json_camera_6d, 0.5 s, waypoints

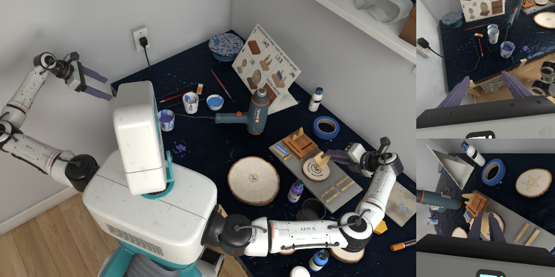R 475 65 1307, -38 -7 92, 65 69 32, 19. L -422 -207 1404, 62 26 74, 34 76 -55, 96. Base. Camera 1197, 0 -59 -81
{"right": {"position": [0.475, 0.065, 1.307], "rotation": [0.656, -0.722, 0.220, 0.651, 0.689, 0.320], "gripper": 0.019}, "left": {"position": [-0.422, -0.207, 1.404], "rotation": [0.707, -0.594, -0.384, 0.342, 0.762, -0.550], "gripper": 0.096}, "base": [0.000, 0.000, 0.000]}

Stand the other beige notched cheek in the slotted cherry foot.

{"right": {"position": [0.453, 0.026, 1.317], "rotation": [0.143, -0.962, -0.234, 0.870, 0.010, 0.494], "gripper": 0.000}, "left": {"position": [-0.422, -0.207, 1.404], "rotation": [0.707, -0.594, -0.384, 0.343, 0.762, -0.549], "gripper": 0.096}, "base": [0.000, 0.000, 0.000]}
